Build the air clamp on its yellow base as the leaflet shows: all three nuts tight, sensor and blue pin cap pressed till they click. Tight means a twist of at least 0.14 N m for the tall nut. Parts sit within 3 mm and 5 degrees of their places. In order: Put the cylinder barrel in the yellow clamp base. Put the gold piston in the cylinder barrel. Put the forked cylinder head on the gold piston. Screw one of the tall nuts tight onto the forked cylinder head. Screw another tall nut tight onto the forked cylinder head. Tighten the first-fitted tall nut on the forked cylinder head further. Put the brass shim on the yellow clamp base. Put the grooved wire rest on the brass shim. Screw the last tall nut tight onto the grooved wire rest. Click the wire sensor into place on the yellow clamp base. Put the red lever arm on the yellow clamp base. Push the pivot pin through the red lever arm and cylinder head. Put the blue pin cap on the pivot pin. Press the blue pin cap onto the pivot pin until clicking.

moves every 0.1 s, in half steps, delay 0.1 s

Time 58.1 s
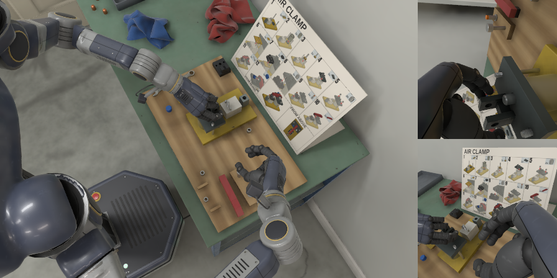C568 R517694312444564552567500574026t515526624i524567625m507567625r490540566l479539560e475663209 L497728367563571533453501588051t515486624i523421625m507420626r490460565l479461559e389700413

hold
hold
Rt500496501i499506502m499496498 L498500500500502500500
Rt500484503i497518503m498484486
Rt500471501i496530501m498479470
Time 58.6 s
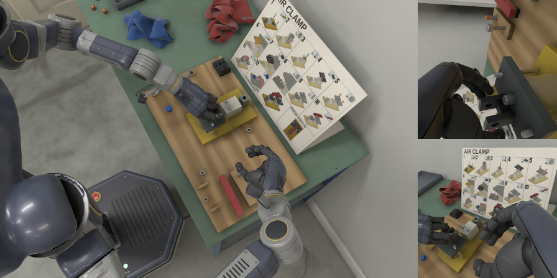C568 R517694312444564552567500574027t515526624i524568625m507567625r490540566l479539560e475663209 L497728367563571532454501589051t515486624i523421625m507420626r490460565l479461559e389700413

Rt501467498i494531497m500482458
Rt501476497i494521496m501492465
Ri495510497m501497483
Rt500495499m501499494
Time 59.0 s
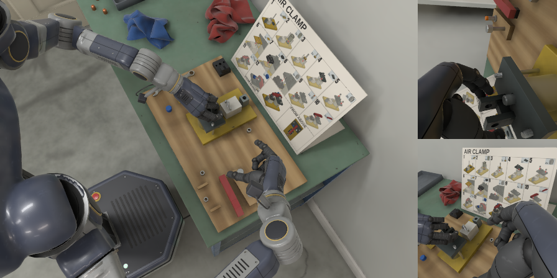C568 R517694312444564552567500574066t515492624i518603625m505544582r490540566l479539560e475663209 L497728367563571532454501589051t515486624i523421625m507420626r490460565l479461559e389700413

Rm500500496
R496500501t500503501i500496501 L496496499
R487512504498498498500t500512502i500489502 L486488496
R475526507495496493500t500513501i500489501 L479476493500498500500
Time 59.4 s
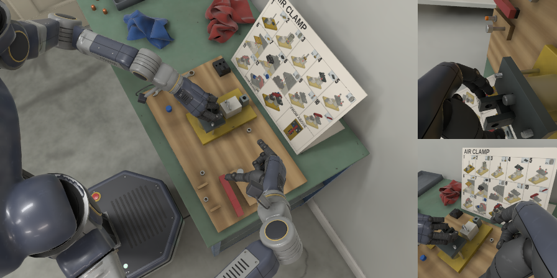C568 R517694312444564552567500574071t515488623i515605624m506544575r490540566l479539560e475663209 L497728366563571532454501589051t515486624i523421625m507420626r490460565l479461559e389700413

R462540511492492483500t500512500i500486500 L472470494493496505500
R452550516487488472500t500509499i500489500e496496497 L473468503485494510500
R447556519482484465500t500511500i500488500e506480499 L479470519471488518500
R447556521479482461500t500514500i500487500 L483476534458482529500
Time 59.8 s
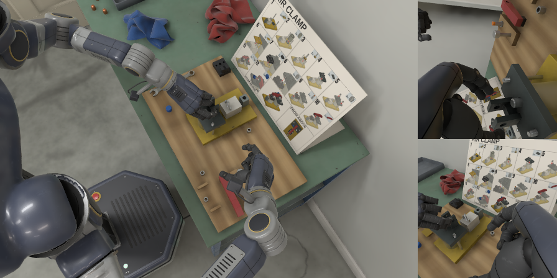C568 R510703314449574544563497578048t516503624i515588625m506544574r490540566l479539560e474664209 L492722366559575530451504587051t515486624i523421625m507420626r490460565l479461559e387699414

R449554522477482457500t500513500i500488500 L489484541451480532500
R451550518477482457500t500511500i500488500 L493486541449478532500
R454546514479482461500t500509500i500490500 L493490537454480530500
R458542513482484465500t500508500i500495500e546452534 L496492534458484527500
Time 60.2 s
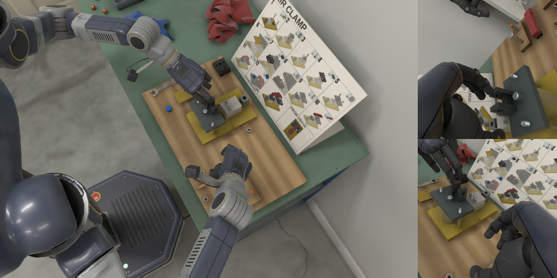C568 R500716318471593524549494587026t516518624i515574625m506544574r490540566l479539560e478655210 L489719373536593507436519575051t515486624i523421625m507420626r490460565l479461559e386695418

R458542513484484466500t500499500e529510528 L496496534460484525500
R458548513483482463500t500507498i501490498m500500499r500500499l500500499e504584519 L495500538458482529500
R462552513481482461500t500503500i500498500m500500501r499500500l500499500e495610524 L495500542454480530500
R464556513481484459500t501510498i501491498m500500499r500500499l500500499e496600534 L496502544451480532500
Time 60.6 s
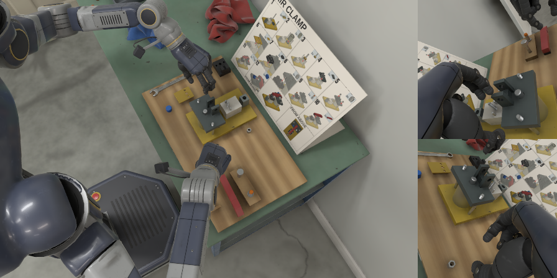C568 R492727320494599508536495593017t515523624i516567625m506544574r490540566l479539560e484658215 L487719380516597479422525558051t515486624i523421625m507420626r490460565l479461559e386694419

R468558512483486463500t500500501i499503501m500500501r500501500l500500501e493588537 L496506548449478532500
R479548509489490476500t500506499i500493499m500500499r500501499l500500499 L494510550449478532500
R487536504494494487500t499497501i499504501m500500501r500500501l500500501 L494512550451480534500
R494518499 L494514550451480534500
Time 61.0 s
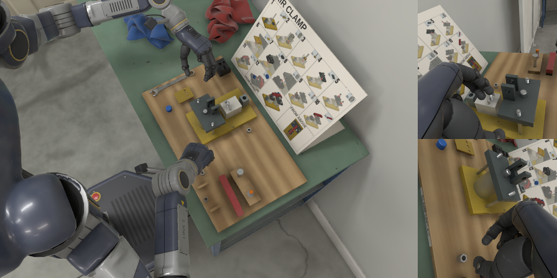C568 R486739323518598497525499597009t516529624i516563625m506543574r490540566l479539559e482677222 L486720390500584445409522534051t515486624i523421625m507420626r490460565l479461559e388695418

Rr500500501 L494518550454480530500
L491526551458482529500
L490528549465484524500
L491526541476490515500
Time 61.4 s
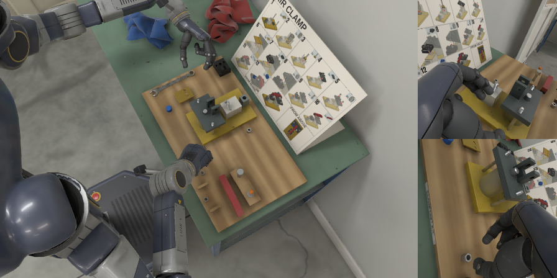C568 R486741323520598495524500597012t515528624i515565625m506544574r490540566l478539560e481679223 L485723400492557419401507515051t515486624i523421625m507420626r490460565l479461559e392695418

L492522527489496509500
L494510513497498504500
hold
hold
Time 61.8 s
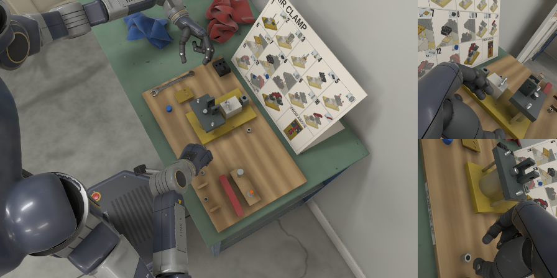C568 R486741323520598495524500597012t515527624i515565625m506544574r490540566l478539560e481679223 L483727407492546412400500509051t515486624i523421625m507420626r490460565l479461559e395694418

L498500498500500500500
Le501494504
hold
hold
